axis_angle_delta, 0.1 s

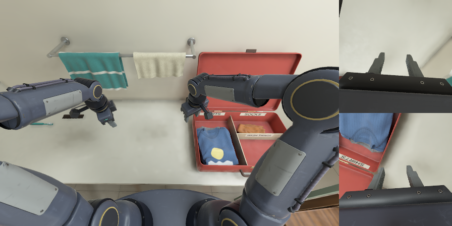R 472 -108 241, 15 0 -99, -50 86 -7, 50. L 441 261 262, 21 0 -98, 88 43 19, 50. Base. Head 0 50. Camera 50 -1 777, 64 0 -77, 0 -100 0

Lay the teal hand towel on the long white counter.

right position: 0.0 0.1 0.0; rotation: -0.98 0.00 0.18 0.1
left position: 0.0 0.1 0.0; rotation: -1.00 0.06 0.05 0.1
base: 0.4 6.1 0.1
head: -0.1 -0.1
